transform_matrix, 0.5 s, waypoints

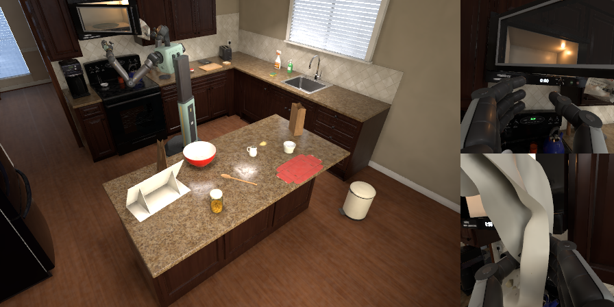R 596 -270 1561, 99 6 16, 5 -100 1, 2, tips 0 -22 144, 23 -4 145, 0 -3 145, -23 -3 145. L 598 344 1578, 72 -61 33, -65 -76 1, 36, tips 0 28 145, 23 -27 146, 0 -26 147, -23 -27 146. Base. Camera -1997 2423 2303, 38 -72 -59, -89 -46 0
right matrix: -0.157 0.055 0.986 0.596 0.005 -0.998 0.056 -0.270 0.988 0.014 0.156 1.561; gripper: 0.002; thumb: 0.000 -0.022 0.144; index: 0.023 -0.004 0.145; middle: 0.000 -0.003 0.145; ring: -0.023 -0.003 0.145
left matrix: -0.244 -0.646 0.723 0.598 0.224 -0.763 -0.606 0.344 0.943 0.014 0.331 1.578; gripper: 0.036; thumb: 0.000 0.028 0.145; index: 0.023 -0.027 0.146; middle: 0.000 -0.026 0.147; ring: -0.023 -0.027 0.146
base: 0.000 0.000 0.000

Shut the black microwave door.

right matrix: -0.158 0.055 0.986 0.596 0.006 -0.998 0.057 -0.270 0.987 0.015 0.157 1.561; gripper: 0.000; thumb: 0.000 -0.012 0.140; index: 0.023 -0.008 0.143; middle: 0.000 -0.009 0.143; ring: -0.023 -0.007 0.143
left matrix: -0.244 -0.646 0.723 0.598 0.224 -0.763 -0.606 0.344 0.944 0.014 0.331 1.578; gripper: 0.037; index: 0.023 -0.027 0.147; middle: 0.000 -0.027 0.147; ring: -0.023 -0.027 0.147
